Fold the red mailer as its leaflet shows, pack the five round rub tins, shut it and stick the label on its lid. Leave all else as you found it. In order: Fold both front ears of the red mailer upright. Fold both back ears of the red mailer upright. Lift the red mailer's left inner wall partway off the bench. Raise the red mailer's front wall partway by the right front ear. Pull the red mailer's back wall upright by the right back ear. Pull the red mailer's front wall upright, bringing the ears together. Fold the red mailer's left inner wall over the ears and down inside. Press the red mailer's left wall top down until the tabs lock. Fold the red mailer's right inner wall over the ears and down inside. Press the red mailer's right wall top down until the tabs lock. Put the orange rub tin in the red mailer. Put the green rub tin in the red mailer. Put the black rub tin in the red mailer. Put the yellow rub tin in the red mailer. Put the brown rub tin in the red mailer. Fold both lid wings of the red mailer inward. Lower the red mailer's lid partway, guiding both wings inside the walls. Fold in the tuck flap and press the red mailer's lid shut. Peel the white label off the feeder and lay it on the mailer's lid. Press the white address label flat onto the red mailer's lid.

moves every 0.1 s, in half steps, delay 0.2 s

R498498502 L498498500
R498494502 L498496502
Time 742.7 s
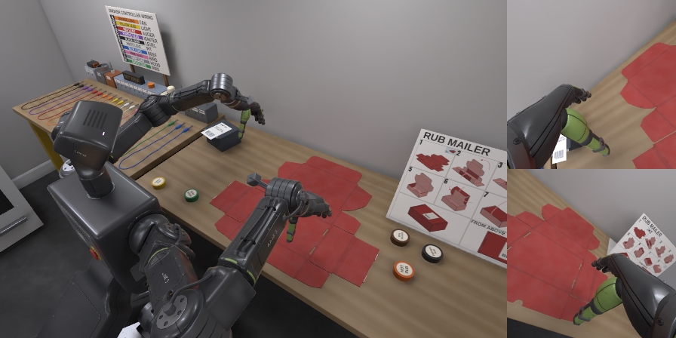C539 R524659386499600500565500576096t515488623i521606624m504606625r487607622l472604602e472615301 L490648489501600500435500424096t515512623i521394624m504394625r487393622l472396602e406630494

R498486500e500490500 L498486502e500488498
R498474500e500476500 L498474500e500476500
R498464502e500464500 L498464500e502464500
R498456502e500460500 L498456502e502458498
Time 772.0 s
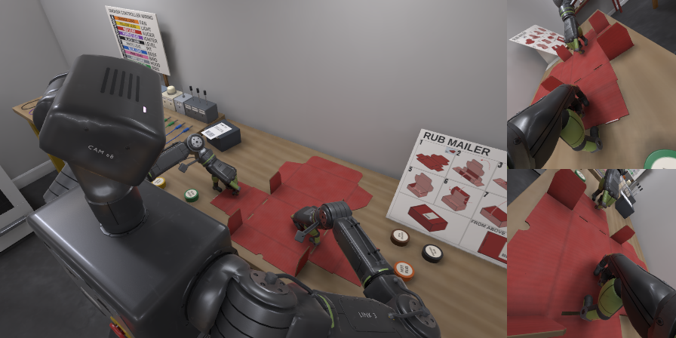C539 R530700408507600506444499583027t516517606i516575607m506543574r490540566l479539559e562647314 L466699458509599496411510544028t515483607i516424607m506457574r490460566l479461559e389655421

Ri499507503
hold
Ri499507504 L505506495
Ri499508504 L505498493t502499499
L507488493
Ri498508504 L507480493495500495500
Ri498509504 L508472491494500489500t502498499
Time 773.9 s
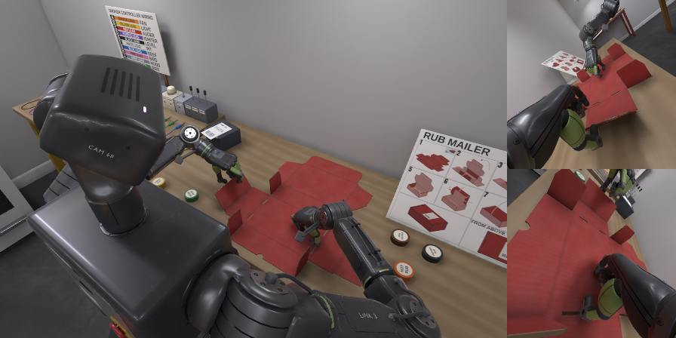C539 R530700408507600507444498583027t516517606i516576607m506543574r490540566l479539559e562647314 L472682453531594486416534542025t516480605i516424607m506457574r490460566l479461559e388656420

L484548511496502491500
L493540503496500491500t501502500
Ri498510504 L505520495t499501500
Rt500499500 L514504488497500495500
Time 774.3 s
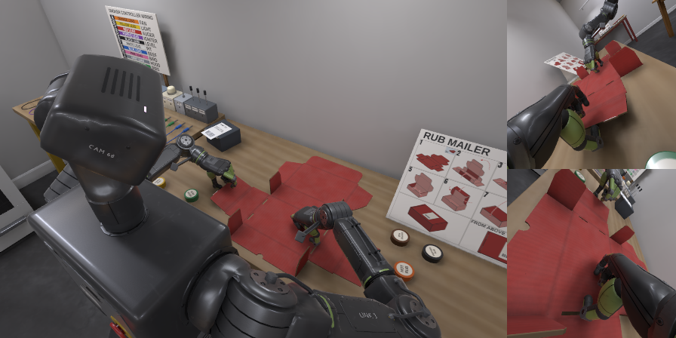C539 R530700408507600507444498583028t516517607i516577607m506543574r490540566l479539559e562647314 L466693458537591481419542541027t517482606i516424607m506457574r490460566l479461559e389658418

L517484487495500493500
Rt501499500 L514464490494500489500
L512446492494500489500
L514436490496500491500
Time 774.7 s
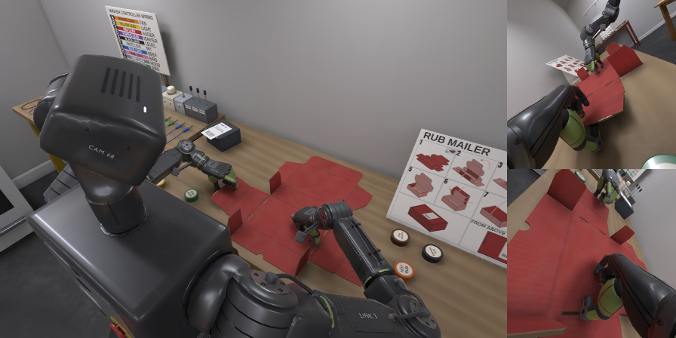C539 R530700408507600507444498583028t516517607i516577607m506543574r490540566l479539559e562647314 L468694456541589479421546539028t516483606i516424607m506457574r490460566l479461559e390660417

L519432485e489490506
L528432479
L538432470
L547436464502500502500
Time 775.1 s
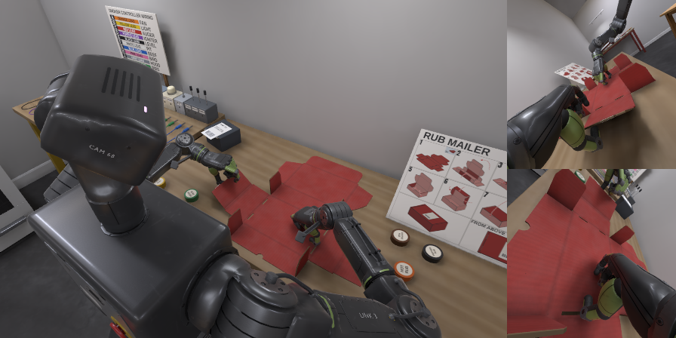C539 R530700408507600507444498583028t516517606i516577607m506543574r490540566l479539559e562647314 L471681453547585477424552538028t516483606i516424607m506457574r490460566l479461559e389659417

L558446460506500511500
L565456455510500520500
L568468452513500527500
L568478450513500527500
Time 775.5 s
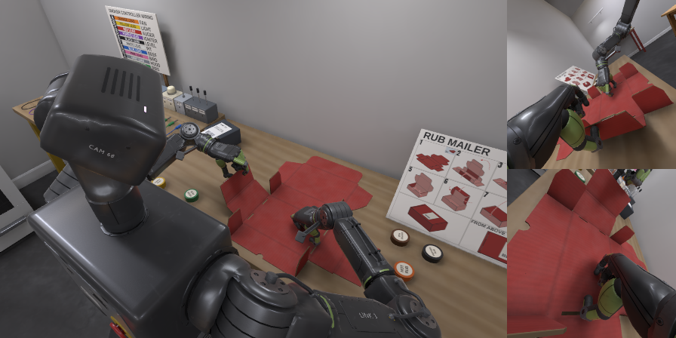C539 R530700408507600507444498583028t516517606i516577607m506543574r490540566l479539559e562647314 L481668446543588478422548539028t516483606i516424607m506457574r490460566l479461559e391657420

L563488455512500523500
L554496461509500518500
L533500474506500511500
Rt501498500 L517498487503500505500
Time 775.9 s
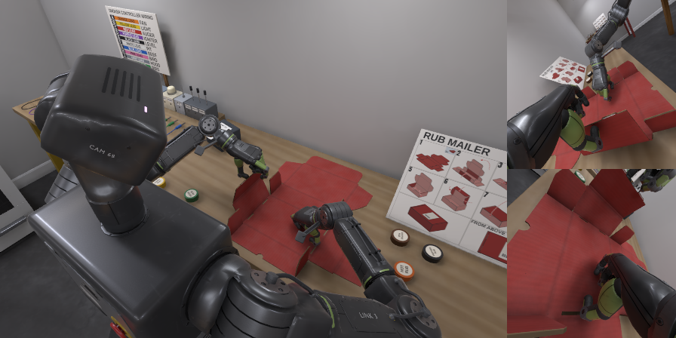C539 R530700408506600507444498583028t516517606i516577607m506543574r490540566l479539559e562647314 L495664437526596487414529543028t516483606i516424607m506457574r490460566l479461559e401653425

L505478495502498502500
R501514496 L503462494504496501500
R501496496 L506470491512492502500
R500476498i498509504 L507490483517488505500
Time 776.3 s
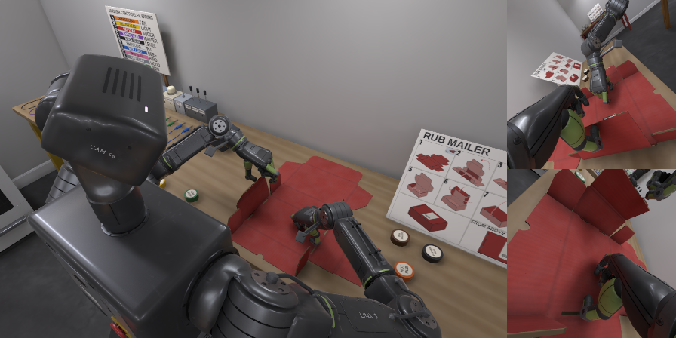C539 R530700408506600507444498583028t516517606i516577607m506543574r490540566l479539559e562647314 L499662433520598490412522543028t516483606i516424607m506457574r490460566l479461559e407652427

R498460500t499500500 L508506477521486508500
R496446499t499501500i501495499 L506510477521486508500
R496444497i501492497 L503506484514492503500
R496450497i501492497
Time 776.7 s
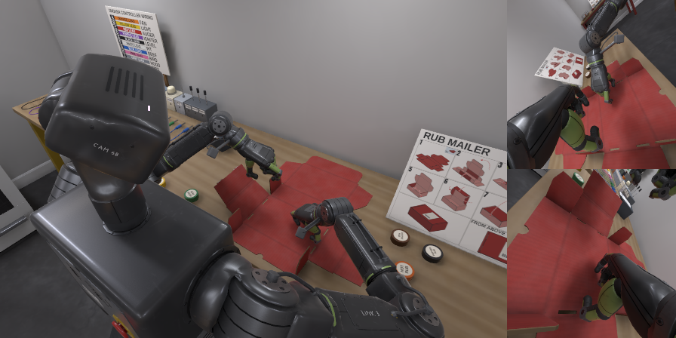C539 R530695408507600505444499583034t517516607i514586611m506543574r490540566l479539559e563646314 L501660431516599503408514538028t516483606i516424607m506457574r490460566l479461559e407650428

R498470500i501496498 L498498498500498500500
R498488500
hold
hold
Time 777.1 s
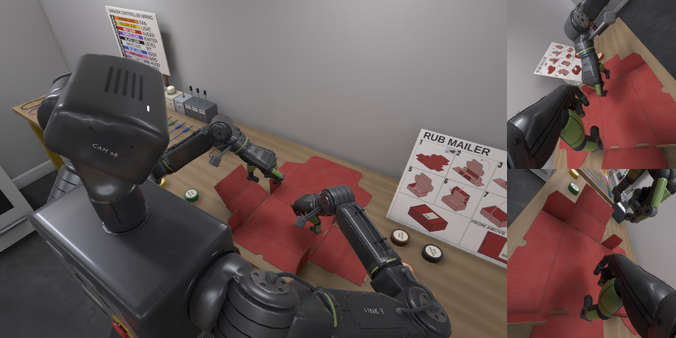C539 R530686408507600505444499583029t516517607i516577608m506543574r490540566l479539559e564642315 L502660429515598510407510535028t516483606i516424607m506457574r490460566l479461559e407651428

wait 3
L496498497
hold
R498498498
hold
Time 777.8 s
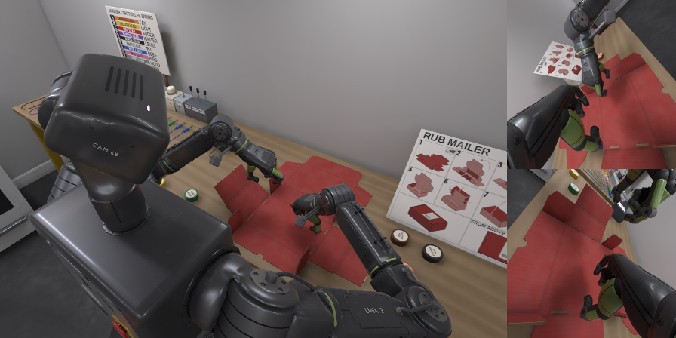C539 R530686408507600505444500583028t516517607i516577608m506543574r490540566l479539559e564642315 L501660429514599509407510534028t516483606i516424607m506457574r490460566l479461559e407651428

hold
Lt500501501i500499502m500500501
Lt501505508i500493510m500499511r500500503l500501501
Lt503513515i501482516m499489532r499498527l501503515
Lt499523515i502478513m498461546r496472551l499490538
Lt498522508i504484506m498441536r497442548l494457546
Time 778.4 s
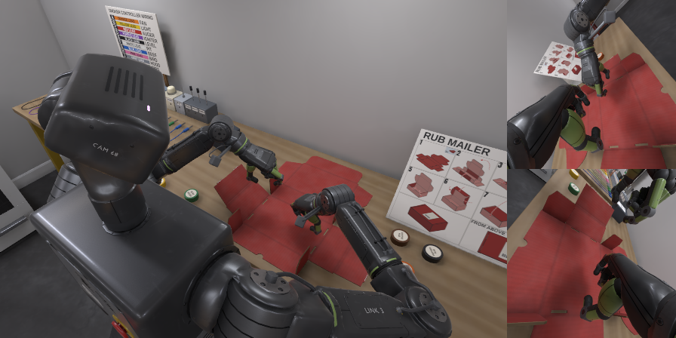C539 R530686408507600505444500583028t516517607i516577608m506543574r490540566l479539559e565642315 L501660429514599509407510534031t516484609i516421612m506457578r490460567l479461559e407651428

Lt498514501i502494501m499451515r499443525l492436525
Lt499506499i503496499m500476501r501468505l493449502
Li502497499m500492499r501486498l500480495
Lr500491498l501493497
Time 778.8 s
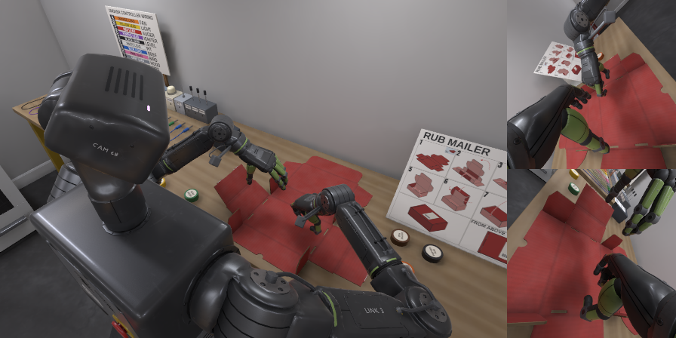C539 R530686408507600505444500583028t516517607i516577608m506543574r490540566l479539559e565642315 L501660429514599509407510534095t516510624i519397625m504402626r487410623l473421610e407651428

Rt500501500i500497500 Lt500498501i500502501m500503500r500499499l501498499
R497480493t501511500i501490500 L507516493506498503500t500489501i500517501m500512500r500511500l500508504
R495456483500496502500t501506499i501495499m500500499r500500499l500500499 L517542485510494510500t500488501i500516501m500513500l500510505
R493452470501492504500t501505500i501495500m499500500r500501500l501500500 L522560480512492512500t500488500i500511499m500512500r500511500l500509504
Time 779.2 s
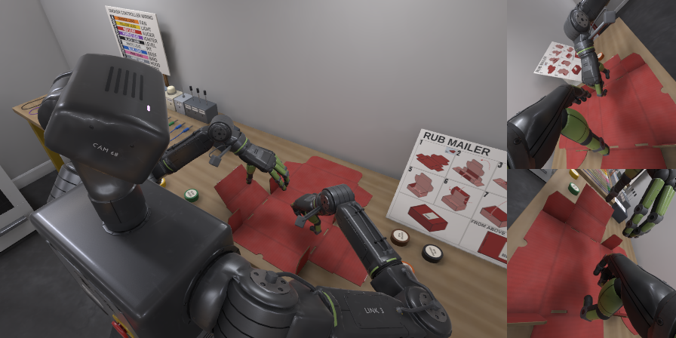C539 R530686408507600505444500583028t516517607i516576608m506543574r490540566l479539559e565642315 L501660429514599509407510534096t515512623i521395624m504395625r488395622l472398604e407651428

R490464455503488507500t501504500i500499500m500500501 L520562481512492510500t500493500i500503500m500505500r500504500
R489478449503486507500t500502499i501493498m500500499r500500499l500500499 L513560484509494508500i500501500m500504500r500504500
R488484447501486508500t500501500i500496500m501500500r500499500l500500501 L508558487505498505500t500502499m500501500
R486488446501486508500t500502500l500500501 L503558493504498503500t500497501i500504500m500504500
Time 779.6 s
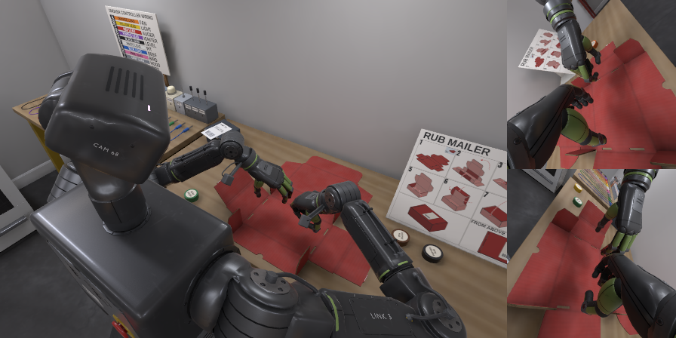C539 R528678402504600506440497580016t517526607i517569608m506543574r490541566l479539559e567639311 L505672426506598518404500530071t515496626i521412625m504410625r488410622l472409609e411654425

R486490444502486509500t500501500m500500501r500500501 L500558498t500499500i500501500m500501500
R486490444502484509500t501506498i501494498m500500499r500501499l500500498 L498556500t500493500i500502500m500501500
R488490447501484508500t500499500i500499500m499500500r500501500l500500499 L498550500t500489499i500504500m500502500
R488494447501486506500t500500501i500501500 L498540500t500500499i500498500m500499500
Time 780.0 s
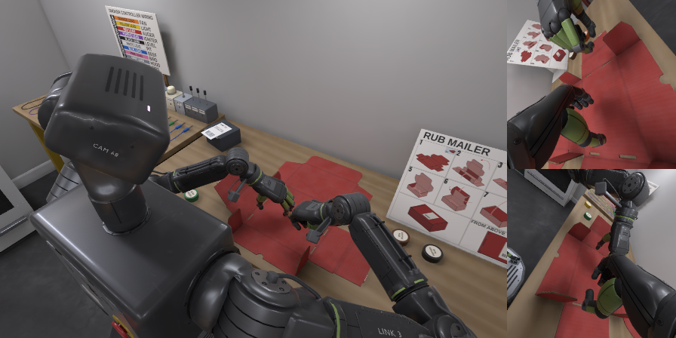C539 R525675389497600509431492572011t517528606i518565608m507543574r490540566l479539560e569637300 L507686425503598520404497528067t515495625i521414625m504413625r488412622l472410609e411658421

R487498449501486506500t500499501m500500501l500500501 L498530498
R489510459501488506500 L496522497t500506500
R493526474 L496522499i501497500
R496526487500498502500 L496524501i501495500
